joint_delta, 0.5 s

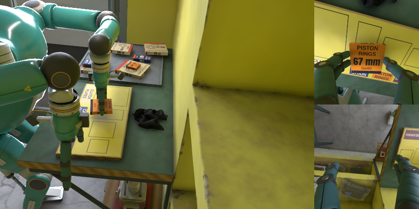R joints 130 127 -90 110 105 -102 -79, 340 -523 164, 0 -1 -100, 0 100 -1, 126, tips 0 -75 146, 12 74 147, -12 74 147. L joints 121 14 -70 86 -88 96 12, 386 -157 68, 0 1 -100, 7 -100 -1, 74, tips 0 47 146, 12 -44 147, -12 -44 147. Torso joints 378. Base. Camera 452 -988 654, 14 81 -57, 99 -11 9

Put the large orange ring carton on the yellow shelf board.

R500500500500501500500500i500500500m500500500 L539347486261480472315485t500481498i500515499m500516499
